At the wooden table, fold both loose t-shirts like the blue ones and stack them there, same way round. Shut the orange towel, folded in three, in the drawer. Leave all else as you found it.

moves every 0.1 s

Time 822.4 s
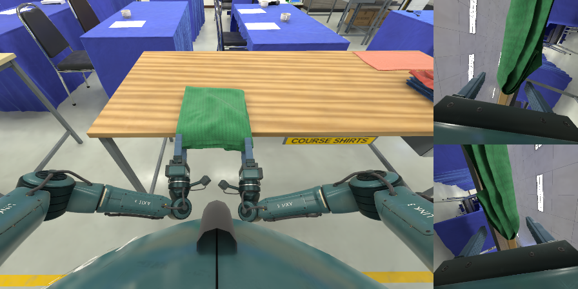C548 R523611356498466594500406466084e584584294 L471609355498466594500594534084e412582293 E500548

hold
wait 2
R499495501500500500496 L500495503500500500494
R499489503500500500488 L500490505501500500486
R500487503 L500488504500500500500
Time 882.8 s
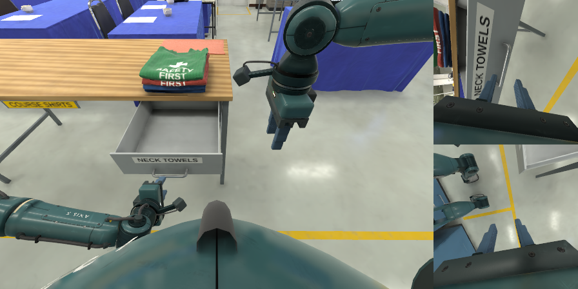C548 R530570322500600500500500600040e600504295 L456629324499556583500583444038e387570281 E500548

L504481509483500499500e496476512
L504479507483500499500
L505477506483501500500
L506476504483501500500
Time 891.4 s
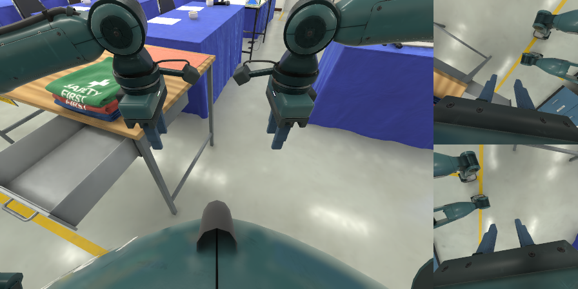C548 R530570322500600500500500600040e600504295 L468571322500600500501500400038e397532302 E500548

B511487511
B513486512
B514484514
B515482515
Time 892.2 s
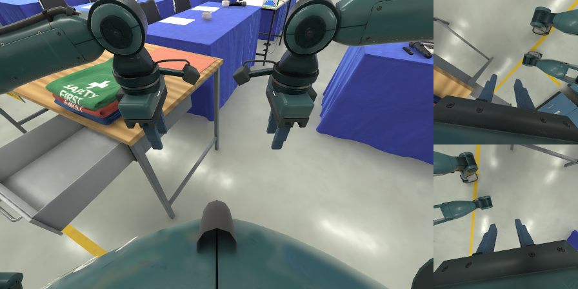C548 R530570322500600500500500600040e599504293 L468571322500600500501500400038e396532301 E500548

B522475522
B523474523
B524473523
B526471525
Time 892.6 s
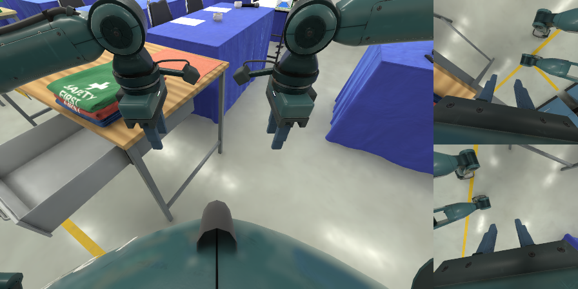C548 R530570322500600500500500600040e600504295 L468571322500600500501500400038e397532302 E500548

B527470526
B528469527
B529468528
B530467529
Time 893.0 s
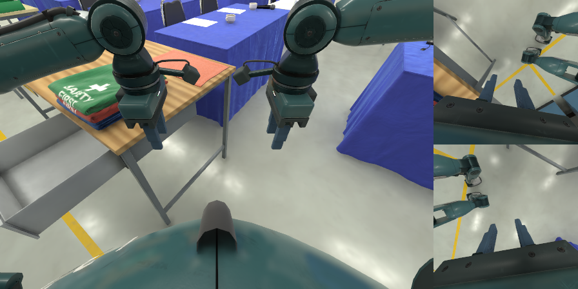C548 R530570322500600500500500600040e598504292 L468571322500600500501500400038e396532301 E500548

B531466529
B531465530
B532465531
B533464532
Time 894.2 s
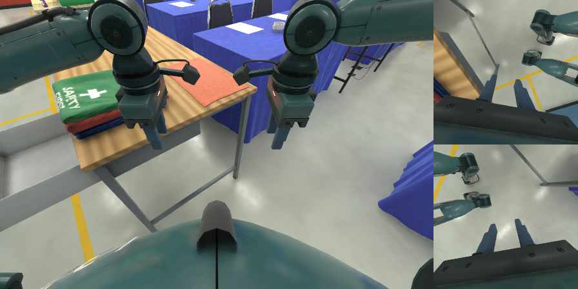C548 R530570322500600500500500600040e598504292 L468571322500600500501500400038e396532301 E500548

B536460535
B536460535
B536461534
B536461534
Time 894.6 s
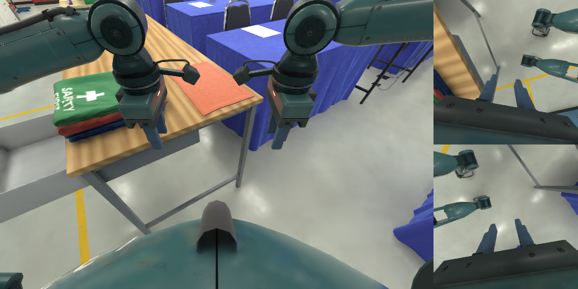C548 R530570322500600500500500600040e599504295 L468571322500600500501500400038e397532302 E500548

B536461534
B535461534
B535462533
B535463533
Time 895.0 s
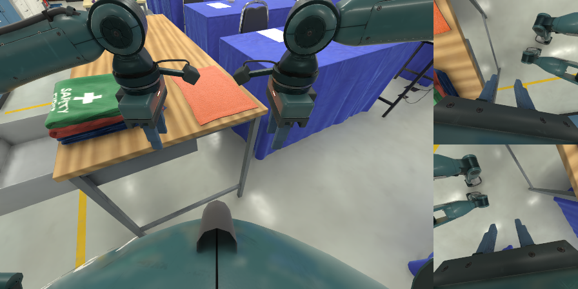C548 R530570322500600500500500600040e598504292 L468571322500600500501500400038e396532301 E500548

B534463533
B533463532
B532464531
B532465530
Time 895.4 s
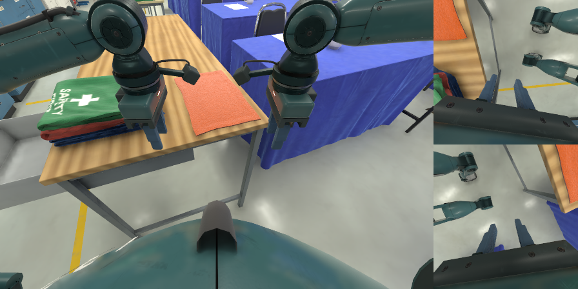C548 R530570322500600500500500600040e599504295 L468571322500600500501500400038e397532302 E500548

B531466530
B531466529
B530467529
B528468528
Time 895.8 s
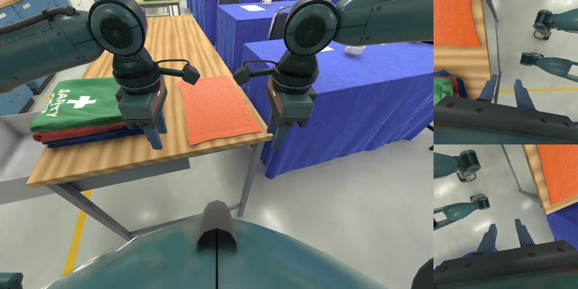C548 R530570322500600500500500600040e598504292 L468571322500600500501500400038e396532301 E500548

B527470526
B526471525
B526472524
B524473524
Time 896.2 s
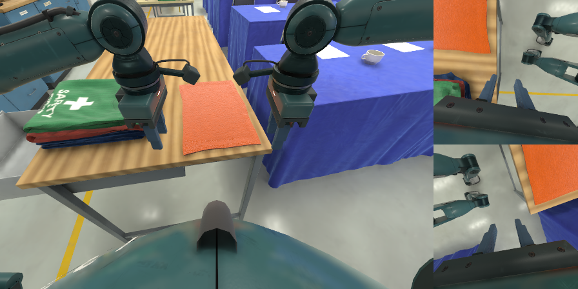C548 R530570322500600500500500600040e599504292 L468571322500600500501500400038e396532301 E500548

B523474522
B522476521
B520477520
B519479519
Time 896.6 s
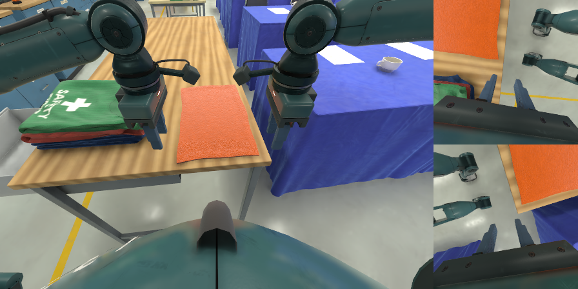C548 R530570322500600500500500600040e599504295 L468571321500600500501500400038e397532301 E500548

B518480517
B516482515
B515483514
B513485513
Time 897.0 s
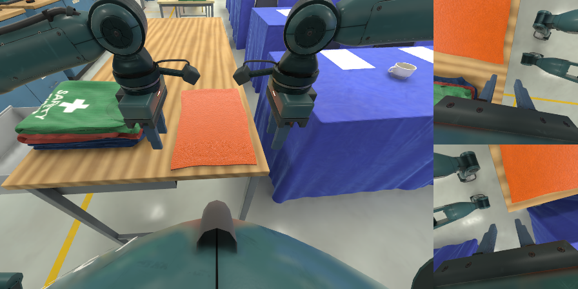C548 R530570322500600500500500600040e599504295 L468571322500600500501500400038e397532302 E500548

B512486512
B510488511
B509490509
B507492507
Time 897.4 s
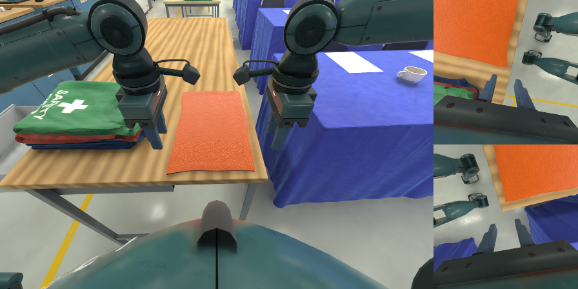C548 R530570322500600500500500600040e599504294 L468571322500600500501500400038e397532301 E500548

B506493505
B505495504
B503497503
hold
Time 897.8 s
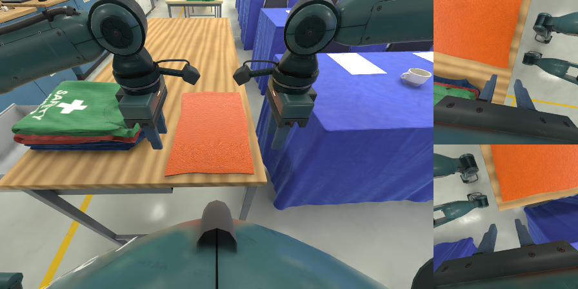C548 R530570322500600500500500600040e600504294 L468571321500600500501500400038e397532301 E500548

hold
hold
hold
hold
B507502502
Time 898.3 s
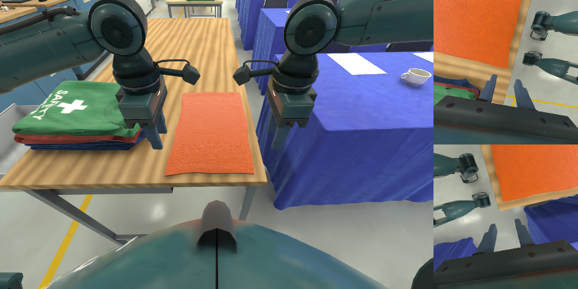C548 R530570322500600500500500600040e600504295 L468571322500600500501500400038e397532302 E500548

B520506504
B531510507
B532510507
B522507505
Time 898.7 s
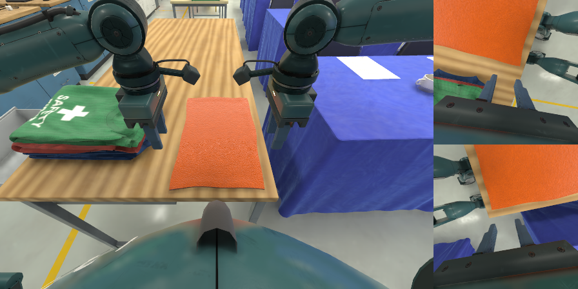C548 R530570322500600500500500600040e600504293 L468572321500600500501500400038e398532300 E500548

hold
hold
hold
hold
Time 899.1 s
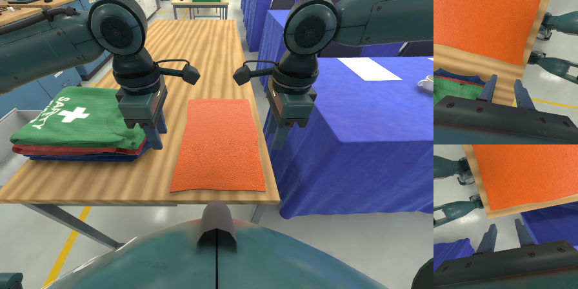C548 R530570322500600500500500600040e599504295 L468571322500600500501500400038e397532302 E500548

hold
hold
R496508491501500500500 L505508493501500500500
R492516483 L509516486
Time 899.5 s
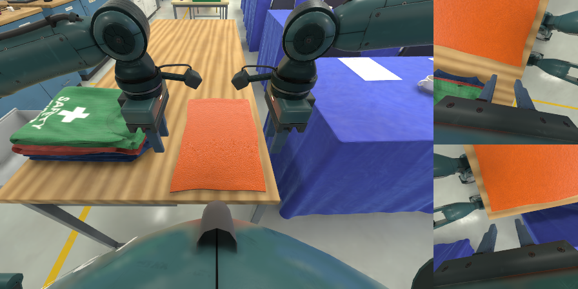C548 R529572320500600501500499600040e599504295 L470574319500600501501501400038e397532302 E500548

R491519482502500500500 L510519484501500500500
R492519484502500500497 L510520486502500500500
R493521485502500500500 L508521489
R494521487502500500500 L507522490501501500497
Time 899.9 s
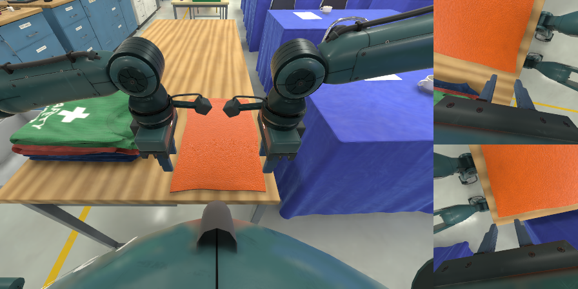C548 R526580313500600503500497600037e597506297 L473582314500600503500503400038e399537303 E500548

R496522491e494503506 L505522492502500500497
R497522494501500501500 L503522494502500500500
R497523495502500500500 L501523496
R498524497502500500500 L500525497501500500500
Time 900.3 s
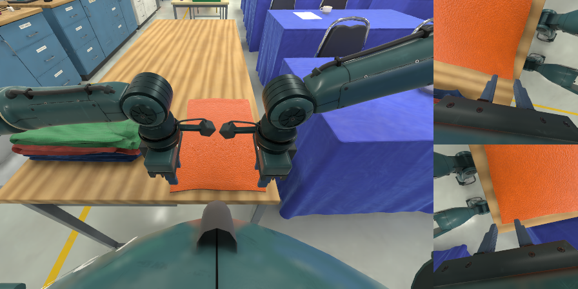C548 R524591310501600506500494600037e594508300 L475593311500600506500506400035e400542303 E500548

R499525498 L500525499
R500524499501500500500 L500524500501500500500
R499515499 L500515500
hold
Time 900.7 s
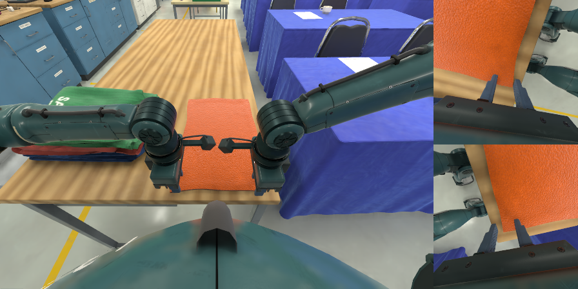C548 R524599309500600507500493600037e592513304 L475601311500600507500507400035e400547303 E500548

R500500500
L500500500
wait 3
L500500499
hold
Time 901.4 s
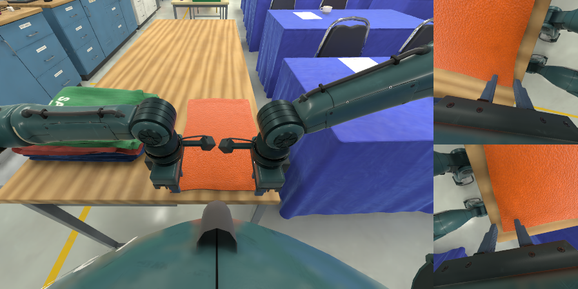C548 R524599310500600507500493600037e592513304 L475601310500600507500507400035e399547303 E500548

hold
hold
R500503500 L500502500
R500506500 L500505500
R500507500 L500507500
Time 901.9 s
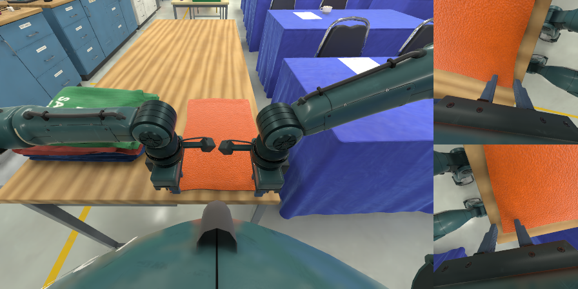C548 R524601310500600507500493600037e592514304 L475602310500600507500507400035e399547302 E500548

R500506500 L500507500
R500504500
hold
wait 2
L500501500
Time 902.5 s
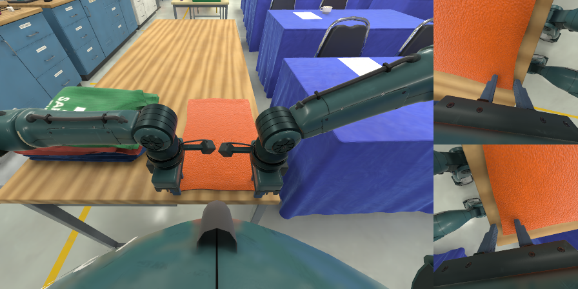C548 R524602310500600507500493600037e592515305 L475604310500600507500507400035e399548302 E500548

hold
L500502500
L500502500
L500502500
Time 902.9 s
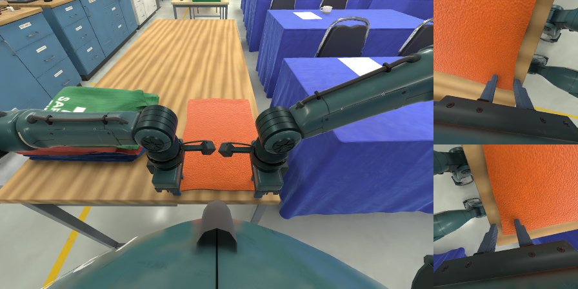C548 R524602310500600507500493600037e592515305 L475605310500600507500507400035e399549302 E500548

L500502500
L500502501500500500496
hold
L500502502501500500493
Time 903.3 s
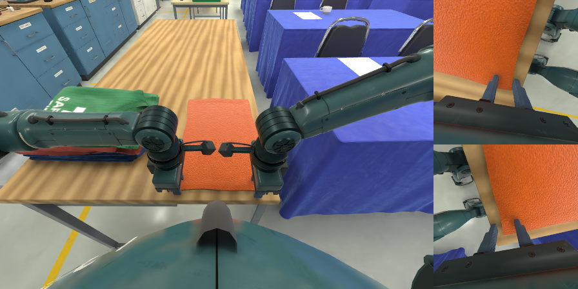C548 R524602310500600507500493600037e592515305 L475605311500600507500507400027e400549302 E500548

L500502503
L500502502500500500495
L500502503
L500501503500500500494
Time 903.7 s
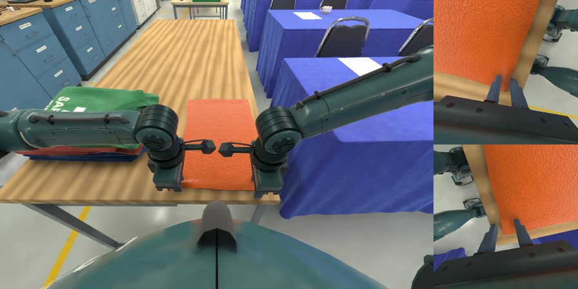C548 R524602310500600507500493600037e592515305 L475605312500600507500507400021e400549302 E500548

L500502503
L500502502500500500495
L500501502
L500502502500500500497
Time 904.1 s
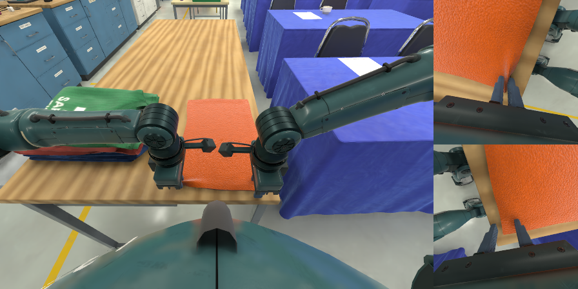C548 R524602310500600507500493600037e592515305 L475605313500600507500507400007e400549302 E500548

L500502503
L500501502
L500502503
hold
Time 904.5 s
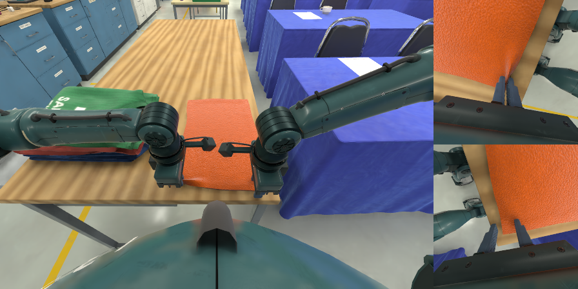C548 R524602310500600507500493600037e592515305 L475605314500600507500507400006e400549303 E500548

hold
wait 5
R500502501
hold
R500502500
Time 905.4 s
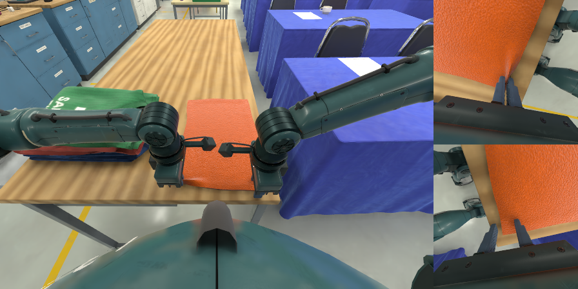C548 R524603310500600507500493600037e592515305 L475605314500600507500507400006e400549303 E500548

R500503500
R500503500
R500503501500500500495
hold
R501502502500500500490
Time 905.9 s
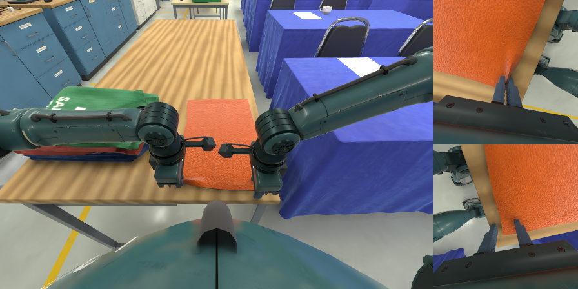C548 R524603310500600507500493600036e592516305 L475605314500600508500508400006e400549303 E500548

R501502503
R500502503499500500484
R500502502
R500502501499500500490
